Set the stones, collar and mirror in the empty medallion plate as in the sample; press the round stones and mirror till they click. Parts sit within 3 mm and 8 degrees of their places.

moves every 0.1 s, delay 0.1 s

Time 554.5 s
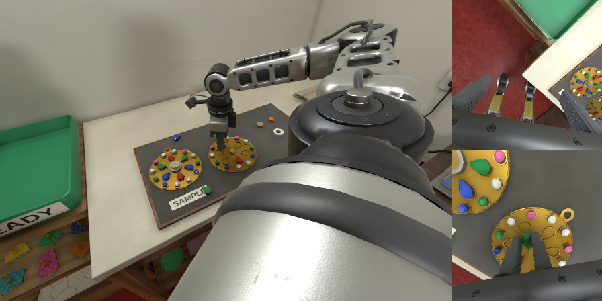C545 R497607361500600500505500600017e564531344 L412543284500600500550500587110e410505214 E440545

R499502500500499500500
R500500500
hold
R500501500
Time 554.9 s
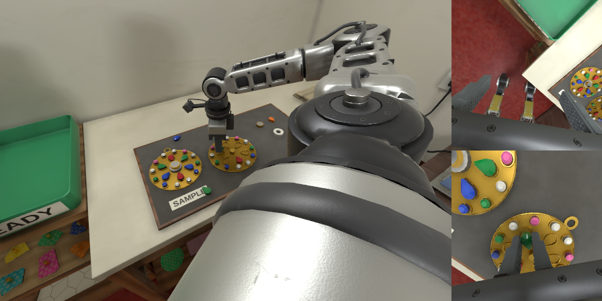C545 R496609361500600500501500600017e562532345 L411543284500600500550500587110e410505214 E440545

R500505500
R500510501500501500500
R500509501
R500506500500501500500
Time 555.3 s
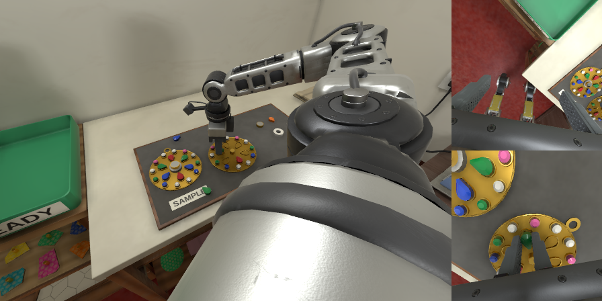C545 R496612361500600500501500600017e561532345 L411543284500600500550500587110e410505214 E440545

R500505500
R500504500
hold
hold
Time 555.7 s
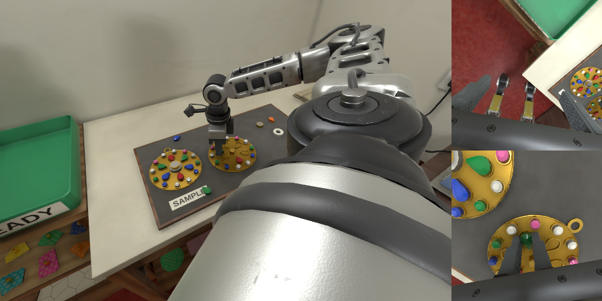C545 R495613361500600500502500600017e561532345 L411543284500600500550500587110e410505214 E440545

hold
R500502500500500500510
R500502500500500500508
hold
hold
